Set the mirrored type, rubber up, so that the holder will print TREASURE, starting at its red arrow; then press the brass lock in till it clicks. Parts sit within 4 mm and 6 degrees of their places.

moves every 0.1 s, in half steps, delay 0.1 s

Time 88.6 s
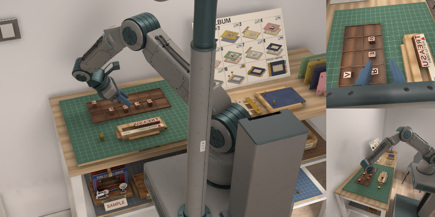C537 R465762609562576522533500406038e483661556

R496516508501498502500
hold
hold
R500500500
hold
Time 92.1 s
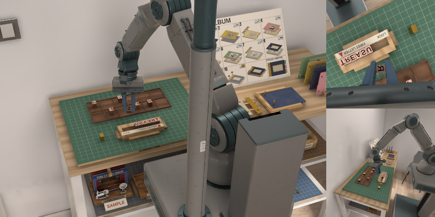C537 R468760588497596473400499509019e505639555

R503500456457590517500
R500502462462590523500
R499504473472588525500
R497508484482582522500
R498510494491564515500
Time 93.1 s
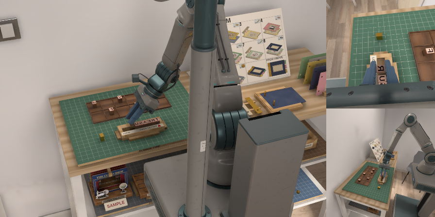C537 R468762579439576478466500594019e531638565

R501512502
R501522502
R501522502
R500518500
R502514499
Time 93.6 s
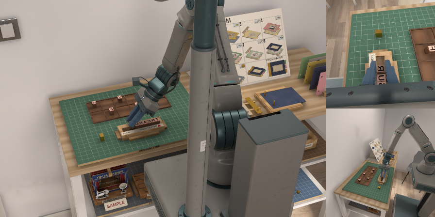C537 R468766579439576478466500594019e531641567

R503514500
R504510502
R503508500
hold
R500502500
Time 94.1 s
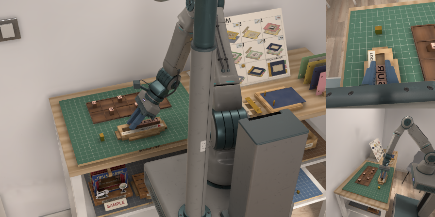C537 R469769579439576478466500594019e531643570

R500502500500500500500
hold
hold
R500502500500500500519
hold
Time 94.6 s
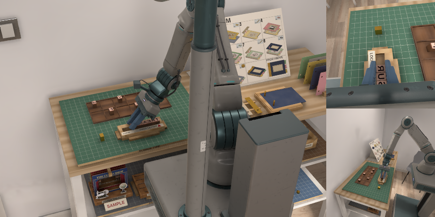C537 R469769579439576478466500594019e531643570

hold
hold
R500496500
R500480500
R501464502
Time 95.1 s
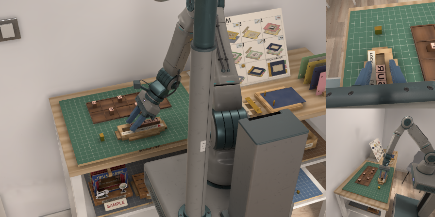C537 R469768579439576478466500594038e531643570

R502458519
R503462542
R502474573
R502486596
R504500607
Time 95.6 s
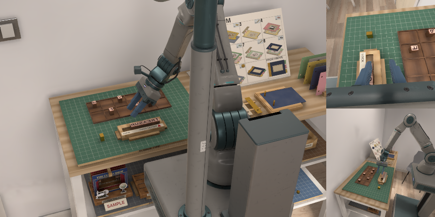C537 R469759591439576478466500594038e530639565

R505510606
R504518589
R503524567
R501524540
R501520520
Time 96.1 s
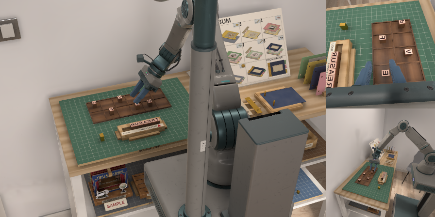C537 R470763614439576477466500594038e528650574

R501512507502500499500
hold
hold
hold
R502514499
